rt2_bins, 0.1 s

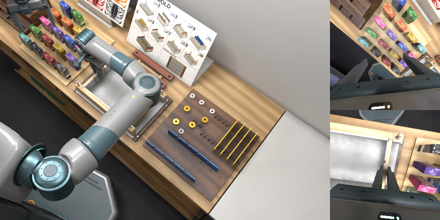R 582 13 70, 0 0 -100, 21 98 0, 13. L 598 307 223, 0 0 -100, 64 -76 0, 128. Camera 45 -619 1379, 36 19 -91, 47 -88 0

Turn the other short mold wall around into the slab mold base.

0 128 127 128 128 128 128 199 128 128 128 128 128 128 0
